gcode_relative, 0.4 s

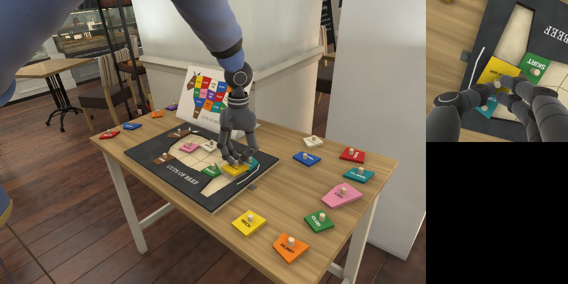R 238 -837 64, -1 6 -100, 54 84 5, 2, tips 0 -14 177, 15 13 179, -15 8 177. Base. Camera -459 -751 529, 87 -2 -49, -8 -99 -10

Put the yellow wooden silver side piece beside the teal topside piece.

G91 G1 X0.0 Y0.2 Z-3.0 A0.0 B0.0 C0.0 S0.0
M100 (index) 0.0 -1.3 -0.8
